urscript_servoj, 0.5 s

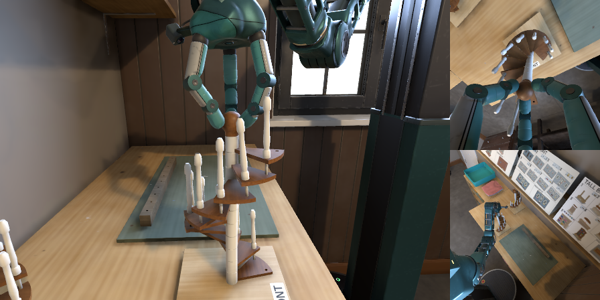R joints -50 41 83 -10 -82 -156, 454 435 281, -2 14 -99, -90 -44 -4, 22, tips 0 -19 152, 17 10 152, -17 10 153. Torso joints 830. Base. Camera 473 779 337, -3 -96 -28, -100 3 -1
servoj([-0.8688, 0.7187, 1.4418, -0.1819, -1.4329, -2.7212])
rq_move(217)
set_thumb([0.000, -0.019, 0.152])
set_index([0.017, 0.010, 0.152])
set_middle([-0.017, 0.010, 0.153])
set_torso([0.830])
set_base([0.000, 0.000, 0.0000])

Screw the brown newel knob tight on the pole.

servoj([-0.9878, 0.8176, 1.2342, -0.6998, -1.6979, -1.9474])
rq_move(244)
set_thumb([0.000, -0.009, 0.147])
set_index([0.003, 0.002, 0.145])
set_middle([-0.003, 0.002, 0.145])
set_base([0.000, 0.000, 0.0001])
